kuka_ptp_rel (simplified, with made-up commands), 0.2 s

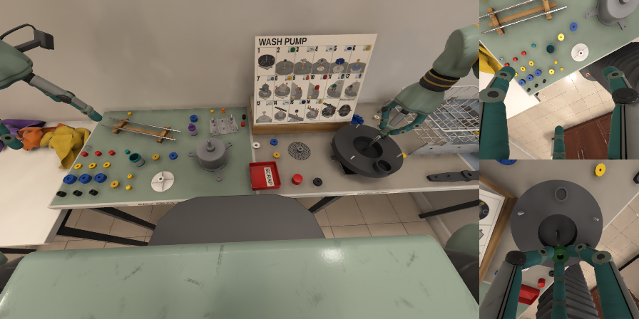R joints 108 73 -105 92 -122 116 -26, 436 -497 170, -6 1 -100, -99 -9 5, 20, tips 0 -17 145, 17 10 146, -15 9 146. L joints 127 70 -99 112 -122 139 -99, 374 387 312, 0 0 -100, 0 -100 0, 142, tips 0 82 147, 71 -41 147, -71 -41 147. Torso joints 397. Base. Camera 94 -3 558, 53 -2 -85, -4 -100 0

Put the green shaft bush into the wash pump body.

R: PTP_REL {A1 -0.75, A2 0.20, A3 0.11, A4 -0.10, A5 0.42, A6 -0.87, A7 -0.14}
R: GRIP(5.7)
L: PTP_REL {A1 0.03, A2 0.02, A3 0.01, A4 0.06, A5 0.00, A6 0.03, A7 0.02}
